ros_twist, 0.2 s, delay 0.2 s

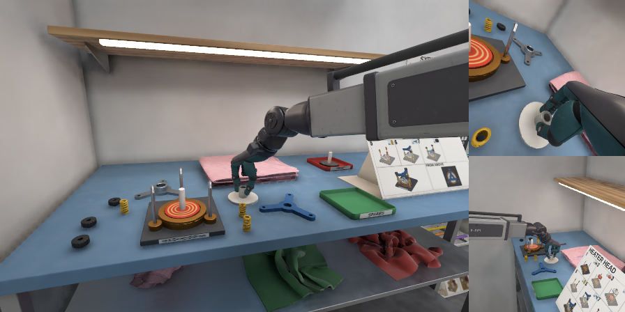R 642 289 34, 0 0 -100, 84 54 0, 17, tips 16 29 122, 24 60 122, 6 63 123, -8 30 73, -17 31 63. Base. Camera 72 425 291, 95 -18 -26, -18 -98 2

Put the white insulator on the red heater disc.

twist: {linear: {x: -0.002, y: -0.003, z: 0.135}, angular: {x: 0.00, y: 0.00, z: 0.00}}
gripper: {position: 0.002}
thumb: {thumb_x: 0.000, thumb_y: 0.000, thumb_z: 0.000}
index: {index_x: 0.000, index_y: 0.000, index_z: 0.000}
middle: {middle_x: -0.003, middle_y: -0.006, middle_z: -0.004}
ring: {ring_x: 0.000, ring_y: -0.003, ring_z: -0.011}
little: {little_x: -0.003, little_y: -0.001, little_z: -0.007}
cmd_vel: {linear: {x: 0.000, y: 0.000}, angular: {z: 0.00}}
